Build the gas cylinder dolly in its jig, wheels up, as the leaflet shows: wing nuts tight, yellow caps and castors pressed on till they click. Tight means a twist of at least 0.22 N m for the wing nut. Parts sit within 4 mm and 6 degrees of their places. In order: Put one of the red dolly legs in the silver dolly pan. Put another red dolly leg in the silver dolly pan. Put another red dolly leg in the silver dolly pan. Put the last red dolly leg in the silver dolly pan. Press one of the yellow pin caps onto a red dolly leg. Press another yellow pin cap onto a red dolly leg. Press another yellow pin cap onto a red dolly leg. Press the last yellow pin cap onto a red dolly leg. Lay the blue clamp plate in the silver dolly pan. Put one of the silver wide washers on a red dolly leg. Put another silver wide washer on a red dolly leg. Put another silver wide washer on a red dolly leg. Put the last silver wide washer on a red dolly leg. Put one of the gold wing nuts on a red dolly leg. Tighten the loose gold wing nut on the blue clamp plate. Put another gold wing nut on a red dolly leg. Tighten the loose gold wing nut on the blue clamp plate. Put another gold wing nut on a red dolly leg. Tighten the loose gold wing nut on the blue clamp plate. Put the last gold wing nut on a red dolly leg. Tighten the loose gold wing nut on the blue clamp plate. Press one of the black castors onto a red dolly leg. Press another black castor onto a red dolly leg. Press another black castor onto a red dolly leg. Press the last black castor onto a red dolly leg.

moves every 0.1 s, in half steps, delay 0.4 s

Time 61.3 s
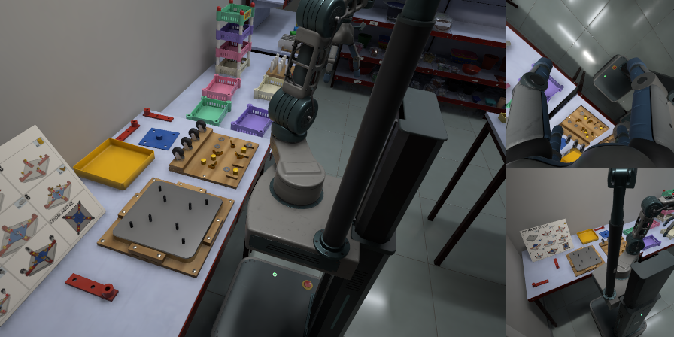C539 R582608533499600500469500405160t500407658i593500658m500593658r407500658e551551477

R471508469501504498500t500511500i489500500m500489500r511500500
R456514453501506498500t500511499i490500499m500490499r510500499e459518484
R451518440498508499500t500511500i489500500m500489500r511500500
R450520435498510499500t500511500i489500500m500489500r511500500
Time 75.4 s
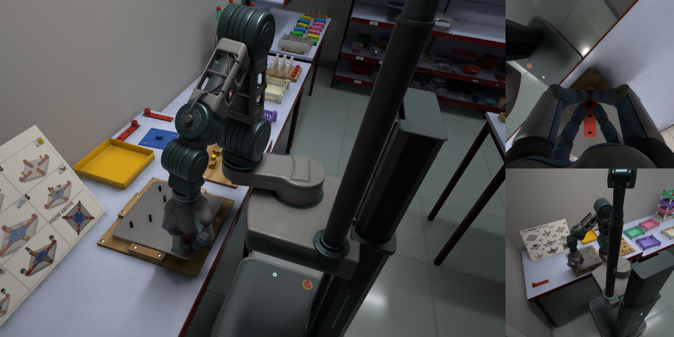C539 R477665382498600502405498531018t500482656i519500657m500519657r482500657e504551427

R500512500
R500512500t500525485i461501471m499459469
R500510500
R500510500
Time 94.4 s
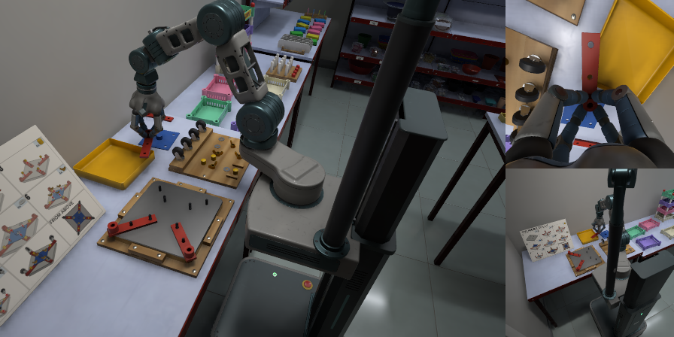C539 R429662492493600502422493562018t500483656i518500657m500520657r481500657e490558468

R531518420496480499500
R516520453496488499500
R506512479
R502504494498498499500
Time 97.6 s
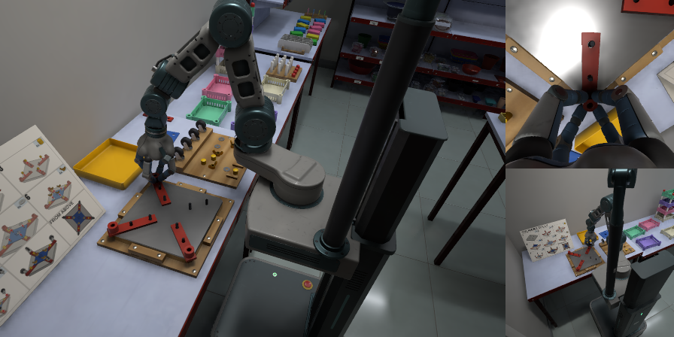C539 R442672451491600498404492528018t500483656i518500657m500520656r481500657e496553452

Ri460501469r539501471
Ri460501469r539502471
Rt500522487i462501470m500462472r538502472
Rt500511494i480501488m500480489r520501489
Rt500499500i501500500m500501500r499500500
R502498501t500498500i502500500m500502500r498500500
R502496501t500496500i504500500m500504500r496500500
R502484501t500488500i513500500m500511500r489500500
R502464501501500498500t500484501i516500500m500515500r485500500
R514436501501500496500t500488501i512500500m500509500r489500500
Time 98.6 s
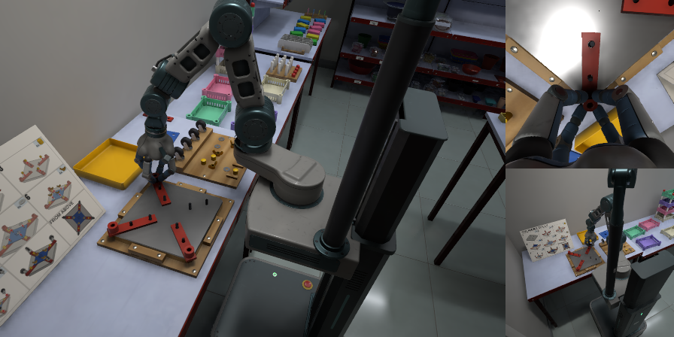C539 R442672451491600498404492528020t500482656i519500657m500521657r480500657e496553452

R534412500500500494500i505500500r495500500
R553396501500500494500
R562390501502500494500
R565388500502500494500
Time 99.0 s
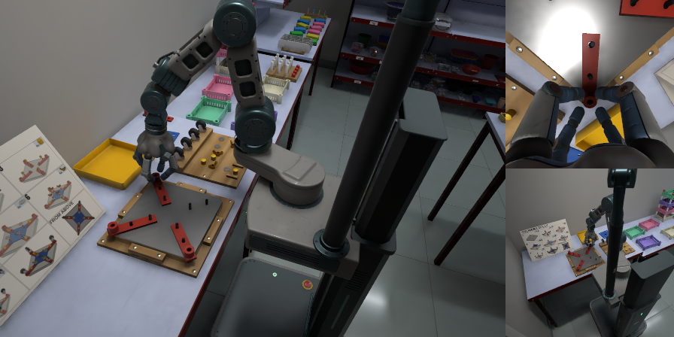C539 R442669451491600498404492528041t500471656i529500657m500531657r470500657e499552452

R565388498500500494500
R566388500500500494500
R566388500500500494500
R565390500500500494500
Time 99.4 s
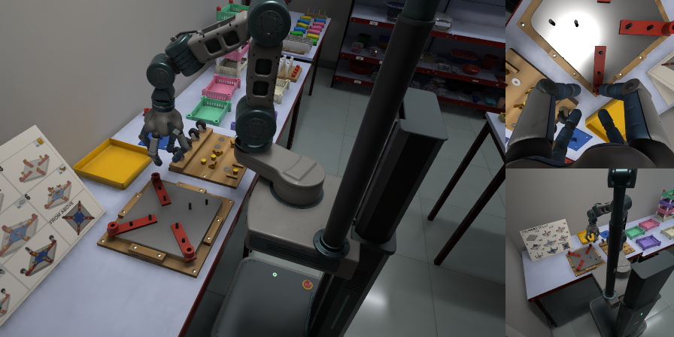C539 R452649451494600499404495528050t500466657i535500657m500535657r465500657e520550452

R560394500500500494500e543516517
R551412501
R539436500500500496500
R522462498500500496500
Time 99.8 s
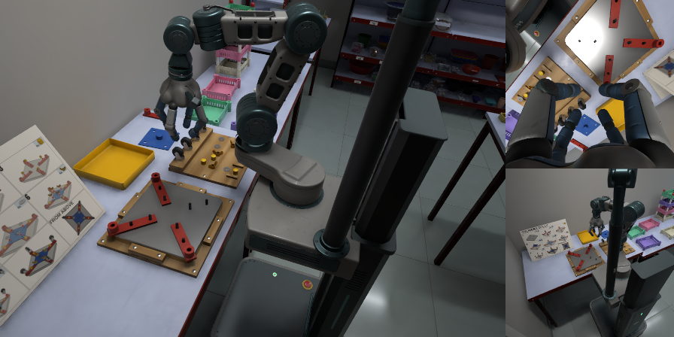C539 R465625451497600499404497528050t500466657i535500657m500535657r465500657e540555454

hold
hold
hold
hold
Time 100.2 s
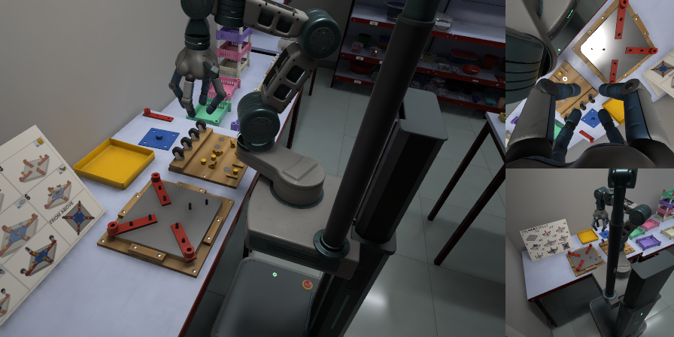C539 R476607451499600500404499528050t500466657i535500657m500535657r465500657e547558457

B499500502
B492500511
B480499528
B467499546
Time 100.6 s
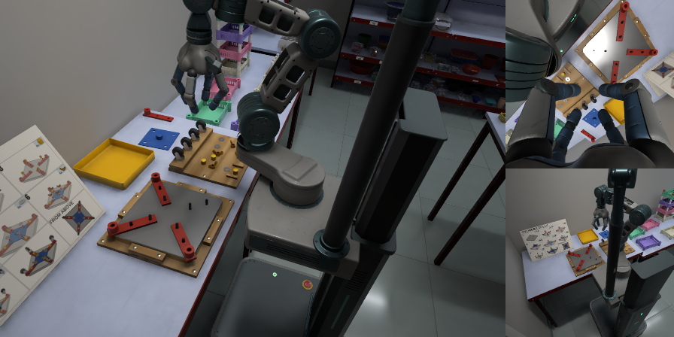C539 R477605451500600500404500528050t500466657i535500657m500535657r465500657e547558457

R506498496 B458498557
B455497562
B457497561
R498500499 B462498550
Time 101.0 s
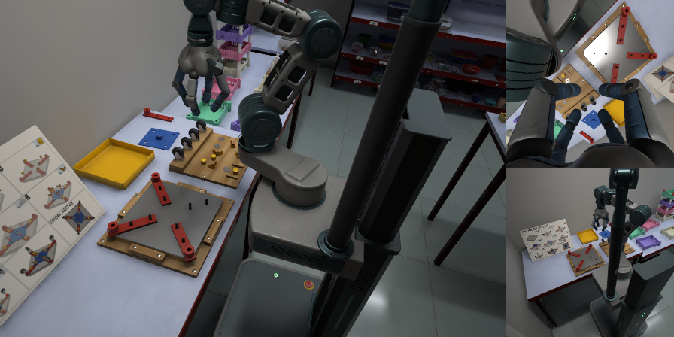C539 R479605447500600499403500525050t500466657i535500657m500535657r465500657e549558456

B472499535
B485500518
R497502503 B496500500
B499500481
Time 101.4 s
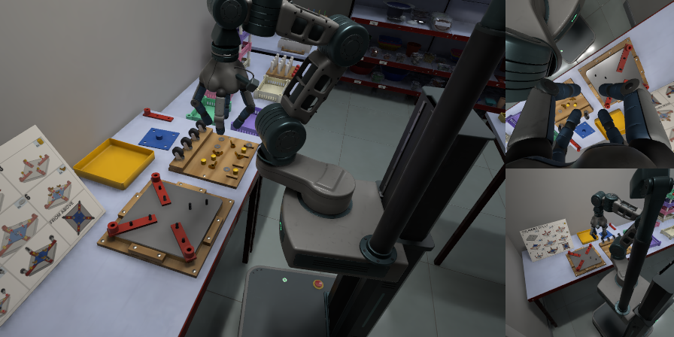C539 R495605426500600500400500506050t500466657i535500657m500535657r465500657e562558448

R499500502 B496500463
R502498501 B494500448
R501498503 B493500439
B492500435
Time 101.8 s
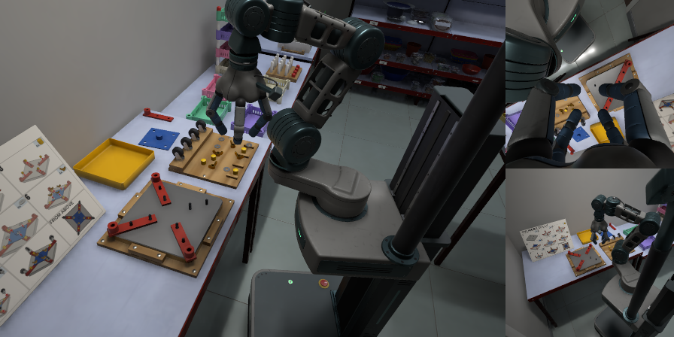C539 R503605420500600500400500500050t500466657i535500657m500535657r465500657e568558446

B492500436
B493500442
B495500454
B497500470
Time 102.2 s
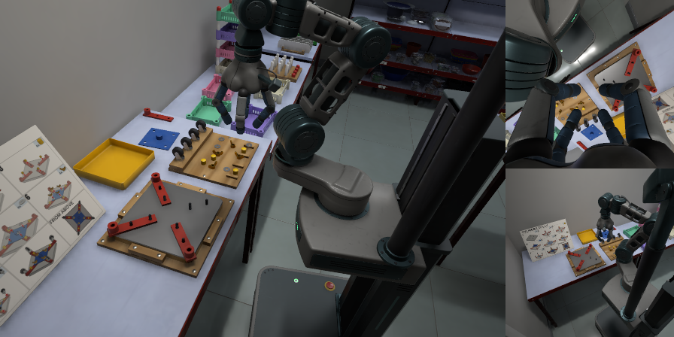C539 R506605433500600500401500514050t500466657i535500657m500535657r465500657e574558449

R501500498 B499500487
R499500497 B502500489
B505500477
B509500458
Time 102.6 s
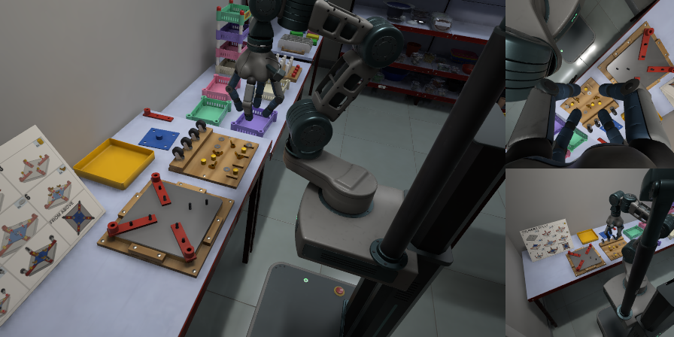C539 R513605448500600500405500531050t500466657i535500657m500535657r465500657e583558452

R501500503 B512499444
R501500503 B514499437
B514499437
B513499443
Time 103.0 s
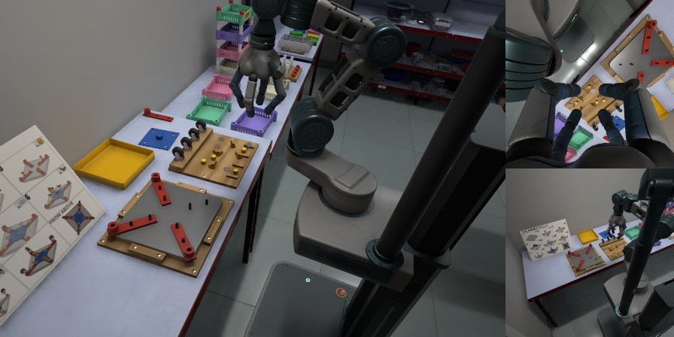C539 R514605452500600500407500536050t500466657i535500657m500535657r465500657e584558453

B510499453
B507500469
B503500488
R499500497 B505500506
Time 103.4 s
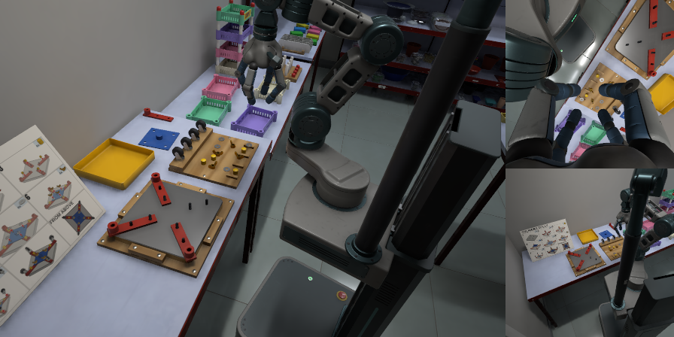C539 R517605469500600500415500552050t500466657i535500657m500535657r465500657e586558457

B512500524
B521501541
R496502500 B528501555
B533502564
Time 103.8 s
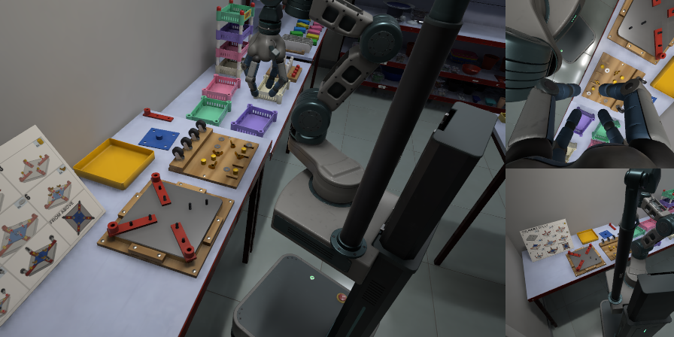C539 R520605479500600500421500561050t500466657i535500657m500535657r465500657e587558460

R498500499 B535502568
B535502568
B532502561
B527502552
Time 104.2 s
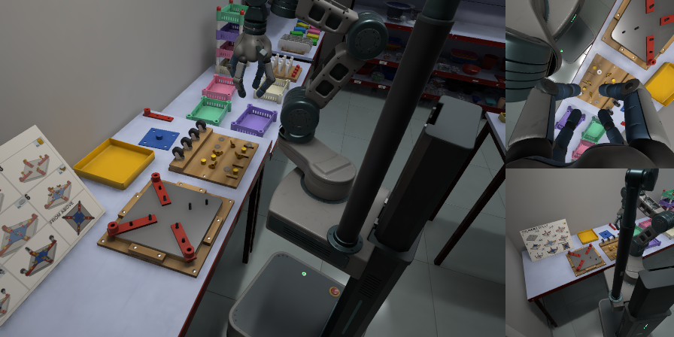C539 R508605476500600500415500552050t500466657i535500657m500535657r465500657e577558464

B520501537
B511501519
hold
R504498501
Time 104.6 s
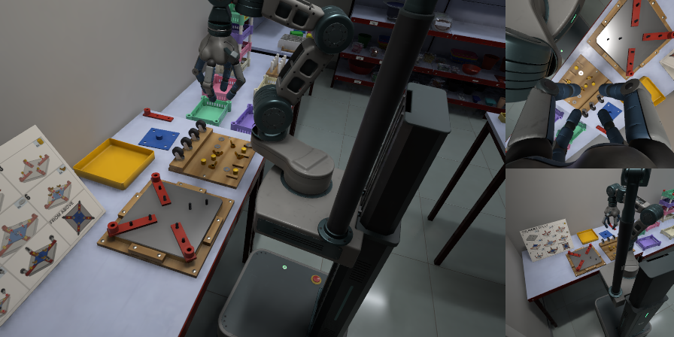C539 R486605467500600500406500534050t500466657i535500657m500535657r465500657e556558469

hold
hold
hold
hold
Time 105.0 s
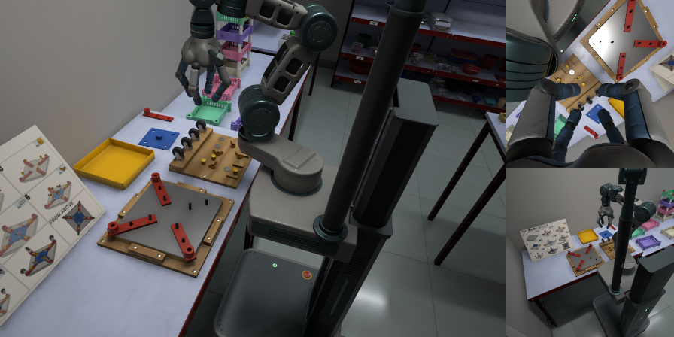C539 R478605462500600500404500527050t500466657i535500657m500535657r465500657e548558469

R489510517500504500500t500504500i495500500m500496500r504500500 B500500500
R477522538501508503500
R460538564501514503500t500504500i495500500r504500500
R448548583500518504500t500504500i496500500m500496500r504500500e461482474
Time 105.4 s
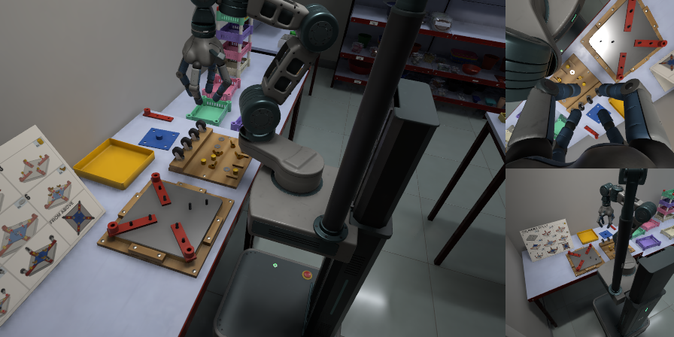C539 R479605463500600500404500527050t500466657i535500657m500535657r465500657e548558470

R441556595500522504500t500502499i496500498m500497499r504500499e446480483
R439556601502522507500t500511495i482500492m500483493r517500493
R438558603502524507500t500503499i495500498m500496498r504500498
R437558602503524508500t500509497i485500494m500485494r515500494
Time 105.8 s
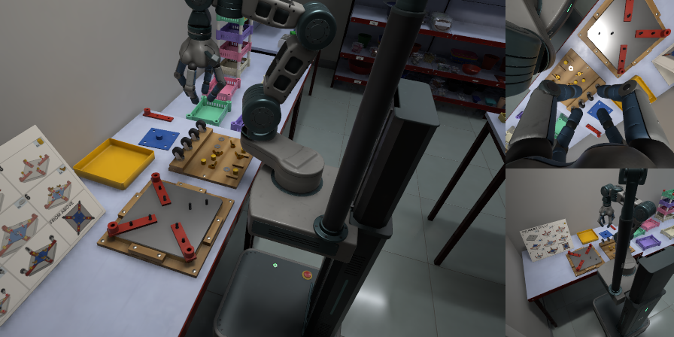C539 R474609470499600500405499533043t500469657i530500657m500532657r469500657e546556468

R435558599503522508500t500494503i508500504m500507504r493500504
R437558600503522508500t500502499i497500499m500496499r504500499
R437558602502522507500t500494503i512500505m500509505r490500505
R437558602502522507500i508500503m500506503
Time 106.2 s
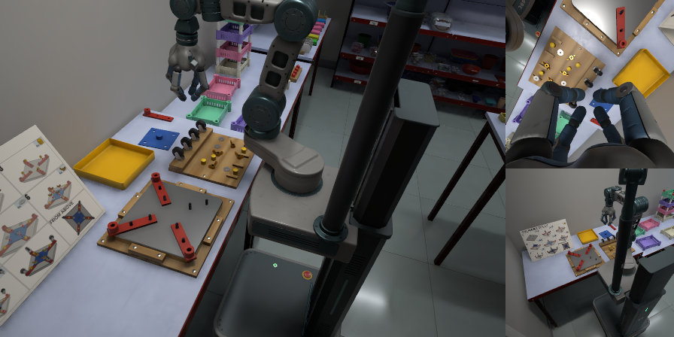C539 R462621490496600500412497547025t500477654i519500653m500521653r479500653e533551468

R437558602502524507500m500507503
R437558602502524507500t500498501
R435558601501522509500
R435560601501522509500r499500500
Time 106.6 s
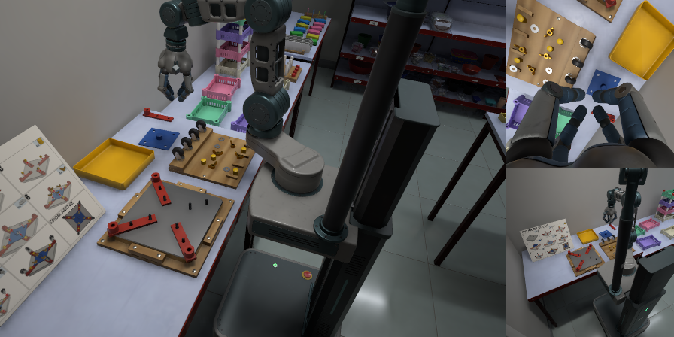C539 R449633510493600501421494560026t500476655i520500654m500521654r479500655e515551477

R437558602502522507500
R435558599502522507500
R437558596501522509500
R441554591499520508500
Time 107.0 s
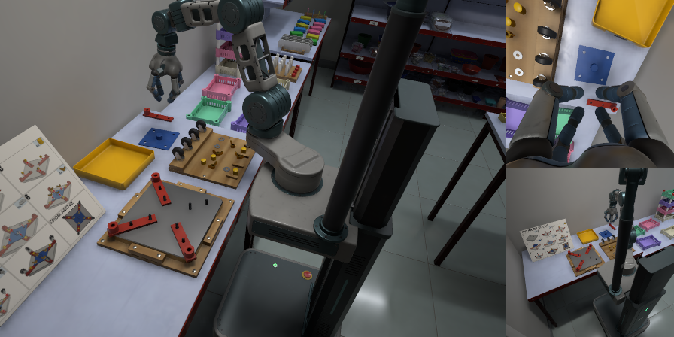C539 R435645531490599502432491572036t500472657i528500657m500528657r473500658e499558491

R453542572500516506500
R466528549500512504500
R480512524
hold
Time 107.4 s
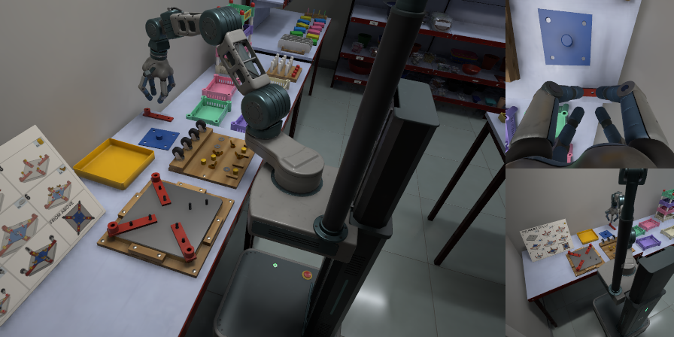C539 R422657551486599504444489582037t500472658i528500657m500528657r472500658e485574505

hold
hold
R491520501
R480542503
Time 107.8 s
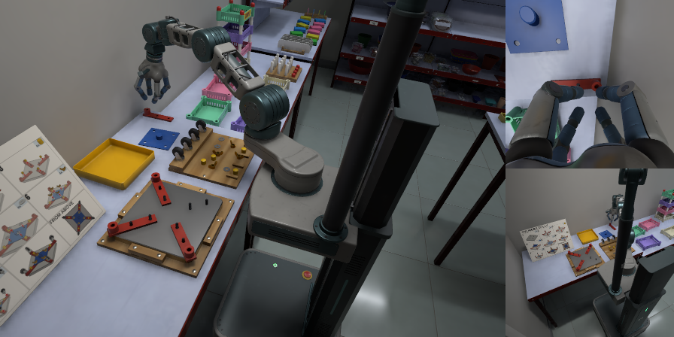C539 R415664562484599504452489587037t500472658i528500657m500528657r472500658e479589513

R471562502
R470568501
R478558500
R489538502
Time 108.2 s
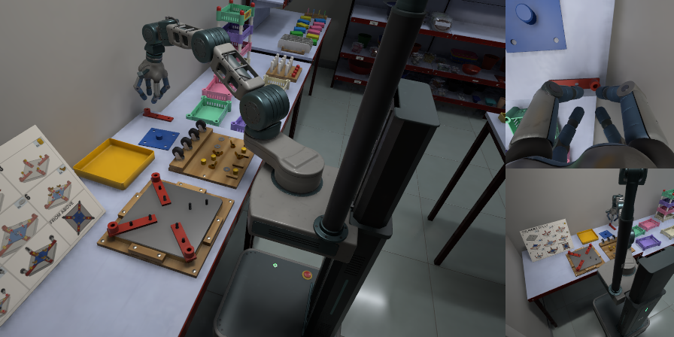C539 R415665563483599504452488587037t500472658i528500657m500528657r472500658e479590513

R497516503
hold
hold
hold
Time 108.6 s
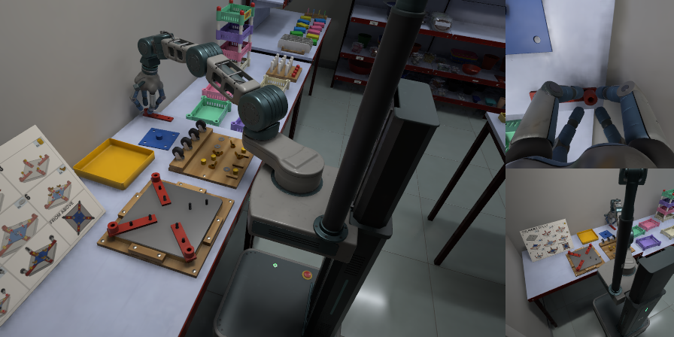C539 R409678563484599504452489587037t500472658i528500657m500528657r472500658e474603514

R500500500t500505500i496500500m500495500r505500500
hold
Rt500505500i495500500m500495500r505500500
Rt500505500i495500500m500495500r505500500
Rt500505500i496500500m500495500r505500500
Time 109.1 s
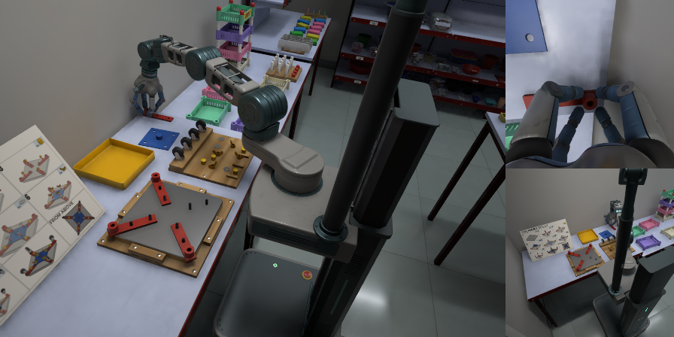C539 R409680563483599504452488587037t500472658i528500657m500528657r472500658e474605514

Rt500505500i495500500m500495500r505500500
Rt500501500i499500500m500499500r501500500
Rt500511494i484500492m500483491r517500491
Rt500521487i469500480m500468479r532500479
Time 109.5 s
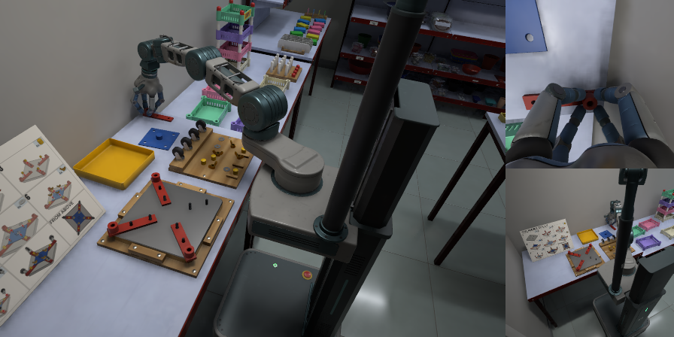C539 R409680563483599504452488587026t500478658i523500657m500523657r477500658e474605514

Rt500529481i460500470m500459469r541500469
R503486499t500527482r539500470
R507466498t500526483r539500471
R519442495502498501500i462500472
R536424490502492501500
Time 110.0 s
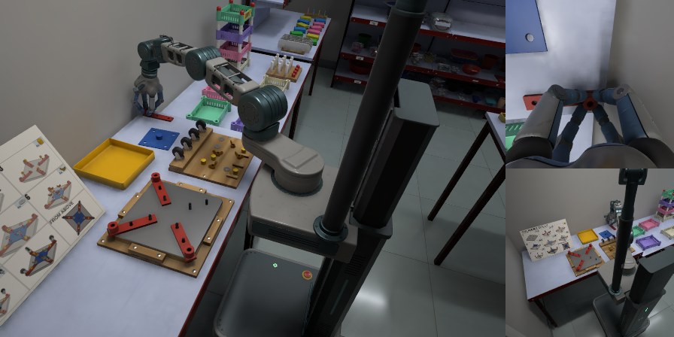C539 R409680563484599504452488587020t500481657i520500657m500520657r481500657e474605514

R548426471503476497500
R553450441507452494500
R555474414509432493500e551400453
R558484402510420491500e554414450
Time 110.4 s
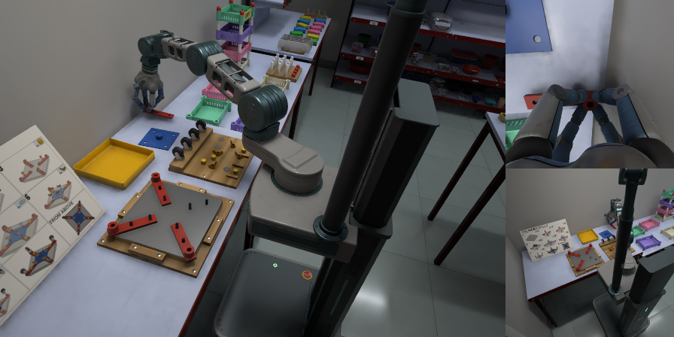C539 R410674563483598505451487586018t500482656i519500656m500519657r482500657e475598513

R560490401510418491500e552430449
R556492400510416491500
R555492397510416491500
R557490398508416490500
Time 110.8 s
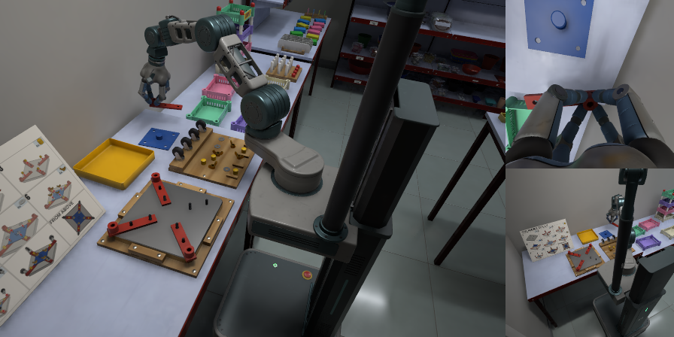C539 R420663552484599505427485567018t500482656i519500656m500519657r482500657e484576506

R558492400508416490500
R555492399508416490500
R556492400508416490500
R556492400506416491500
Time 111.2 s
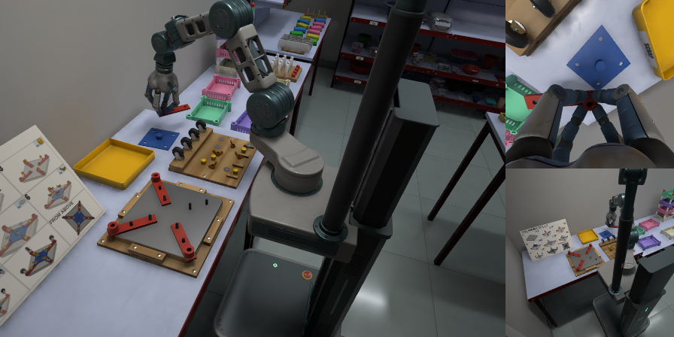C539 R432661532486599505402485513018t500482656i519500656m500519657r482500657e496562495

R556492400506416491500
R555492399506416491500
R555490399506416491500
R554490401503416493500
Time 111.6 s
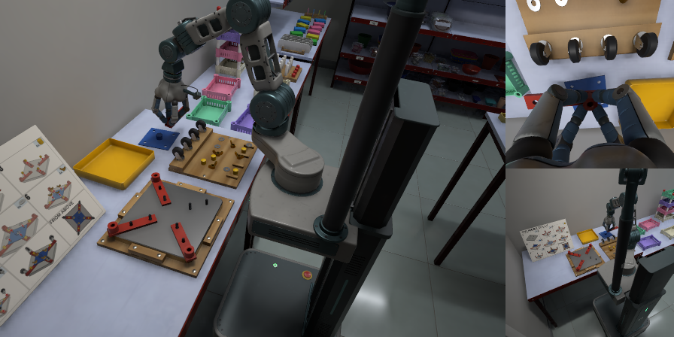C539 R444659511489599504411492454018t500482656i519500656m500519657r482500657e507555485

R556490402503416493500
R554492401503416493500e551498501
R555492399502416494500e544500515
R556490402502416494500e537500516
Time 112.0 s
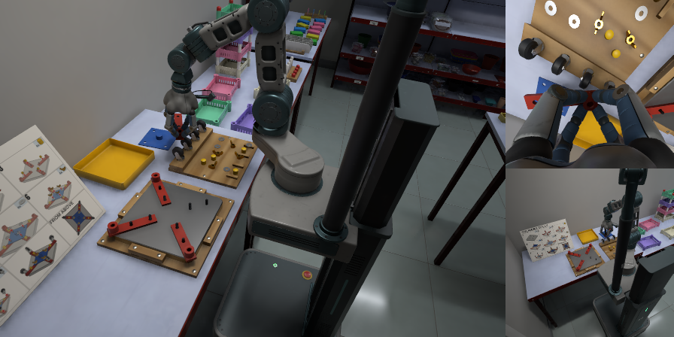C539 R456657491492600503453499412018t500482656i519500656m500519657r482500657e520551477

R556488400502414494500
R555490397500414494500
R555492399500416494500
R554494401500416494500e493498495
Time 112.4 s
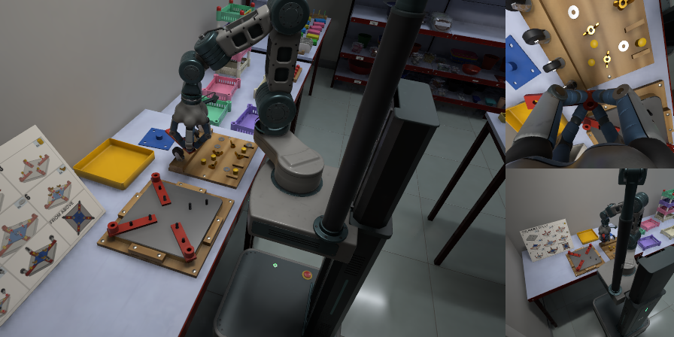C539 R468656470495600502512503401018t500482656i519500656m500519657r482500657e531551477

R555510408499422491500e479498481
R560534423501432487500
R546550447501452486500
R531552476503474486500
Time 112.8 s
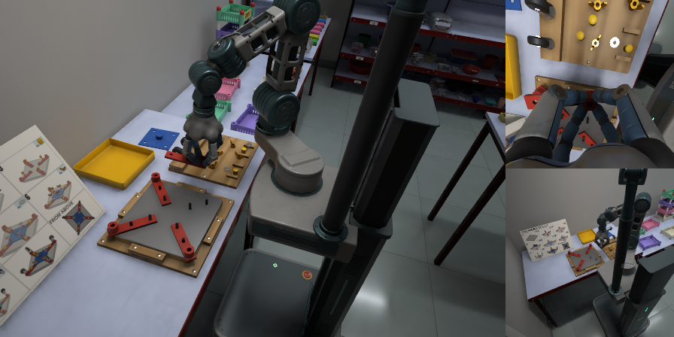C539 R480654450497600501567503425018t500482656i519500656m500519657r482500657e535551479

R519538495501490492500
R508518501500498496500
hold
hold
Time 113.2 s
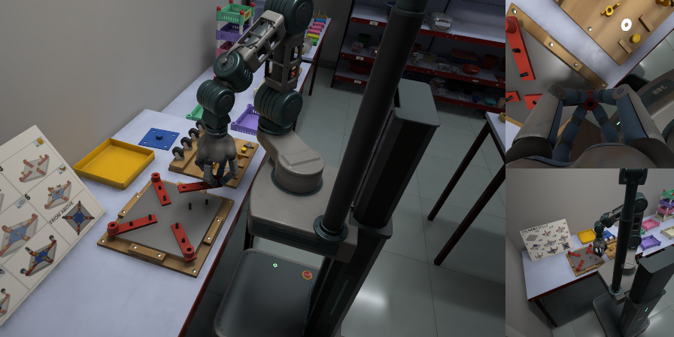C539 R491659435504600503594498465018t500482656i519500656m500519657r482500657e529551474

Rt500525485i462501472
R498500499
R496502500496504499500
R493504502495506496500
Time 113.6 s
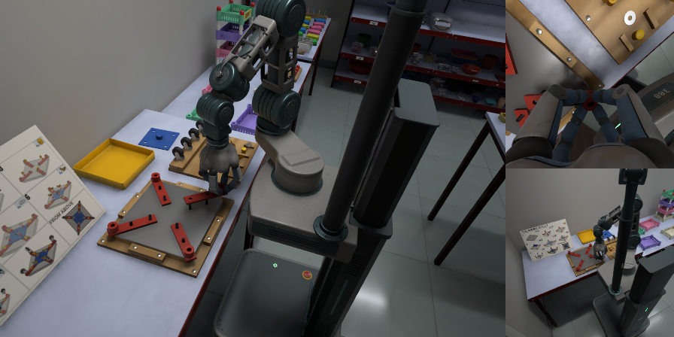C539 R494664434508600504595494469018t500482656i519500656m500519657r482500657e525551470

R495506502
R500510500
R501512498
R500512500
R500512500
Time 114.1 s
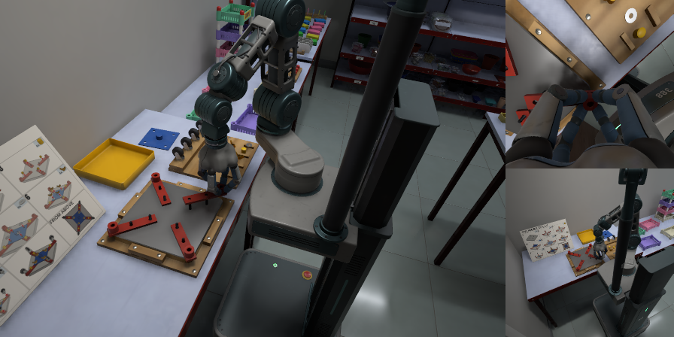C539 R493665434509600502594492467018t500482656i519500656m500519657r482500657e525551470

R502510501
R502512501
R500512500i462501472m500460469r539501471
R500498500
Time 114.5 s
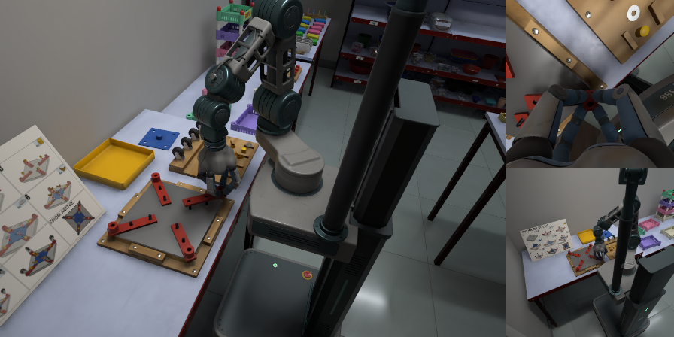C539 R493667434510599502594491467018t500482656i519500656m500519657r482500657e523552469

Ri461501471r538501471
hold
hold
hold
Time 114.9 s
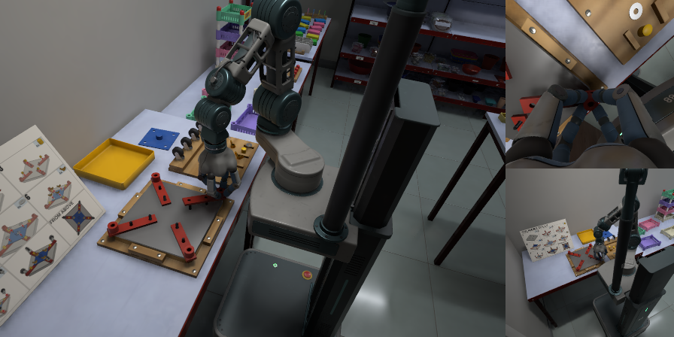C539 R493669434509600501594492467018t500482656i519500657m500519657r482500656e522552468

hold
R498502499
R498506499501500498500
R500510500
R500500500500500500500
hold
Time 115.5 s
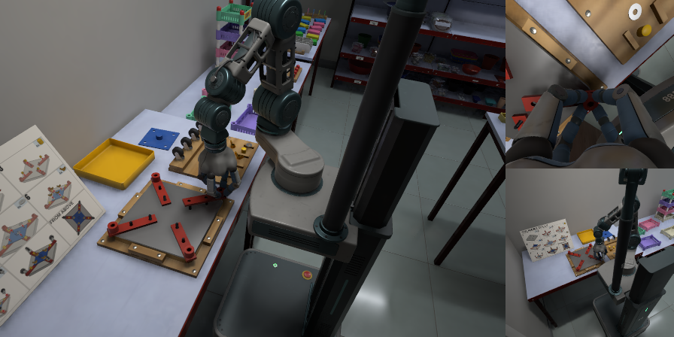C539 R493668434510600502594491467018t500482656i519500656m500519657r482500656e523552468

hold
hold
hold
Ri461501471r538501472
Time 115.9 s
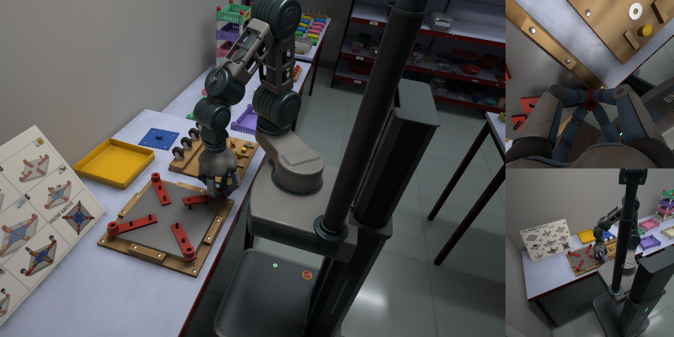C539 R493669434510600502594492467018t500482656i519500657m500519657r482500656e522552468

hold
R498502499501500498500
R496502499
hold
R499504497i461501471m501459468r538501472
hold
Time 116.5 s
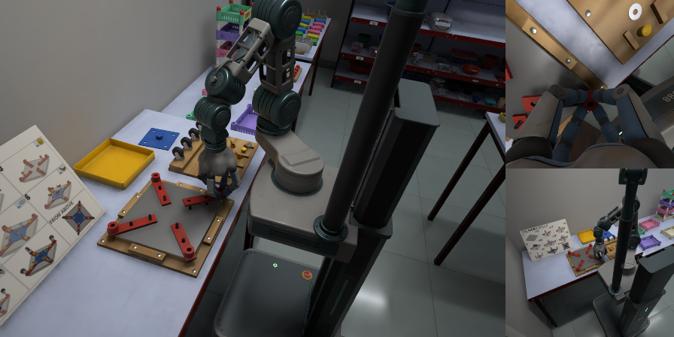C539 R493668434510600502594491467018t500482656i519500657m500519657r482500656e522552468

R503502497i461501471m501459468r538501472
R503502499i461501470m501459468r538501472
R504502501i461501470m501459468r538501472
R501502503i461501470m501459468r538501472
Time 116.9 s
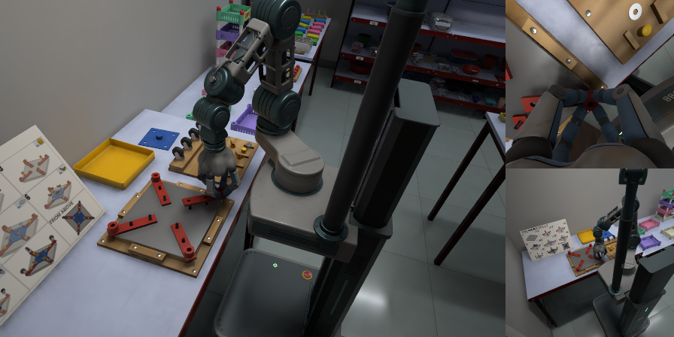C539 R493669434510599502594491467018t500482656i519500657m500519657r482500656e522552468

R500502504i461501471m501459468r538501472
R499502504i461501471m501459468r538501472
R497502503i461501471m501459468r538501472
R497502501i461501471m501459468r538501472
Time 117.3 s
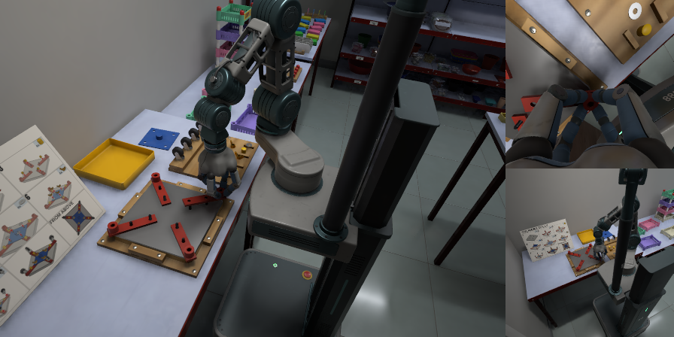C539 R493668434510600502594491467018t500482656i519500656m500519657r482500656e522552468

R499502497t500524486i461501471m501459468r538501472
Ri461501470m501459467r538501472
Ri461501470m501459467r538502472
Ri461501470m501459467r538502472
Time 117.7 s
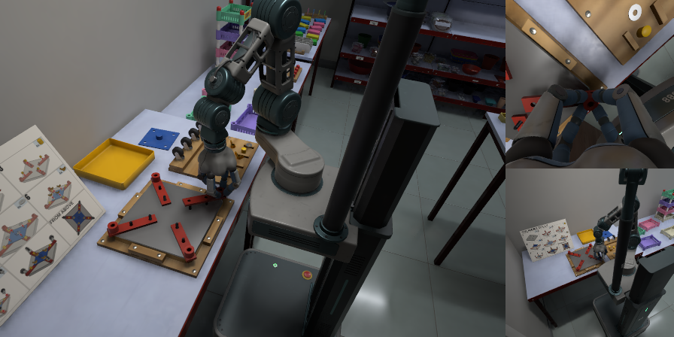C539 R493668434510599502594491467018t500482656i519500657m500519657r482500656e522552468

Ri461502470m501459467r538502472
Ri461502470m501459467r538502472
R501504498i461502470m501459467r538502472
R501508498i461502470m501459467r538502472
R500514500i461502470m501459467r538502472e497506490
R498516499i461502470m501459468r538502473
R498498499500500500500i460502470m501459468r537502473
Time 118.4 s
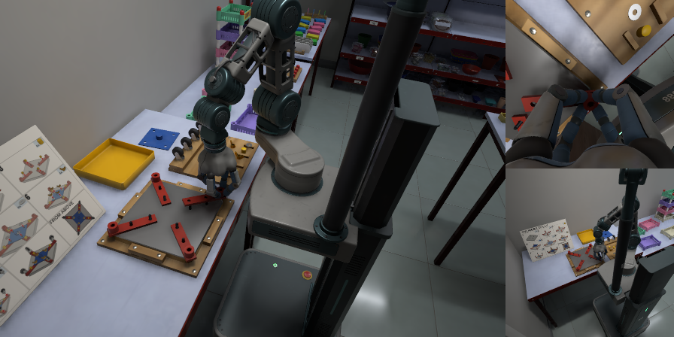C539 R493668434510599502594491467018t500482656i519500656m500519657r482500656e522552468

Ri460502470m501459468r537502473
Ri460502470m501459467r537502473
Ri461502470m501459468r538502473
Ri460502470m501459468r538502473
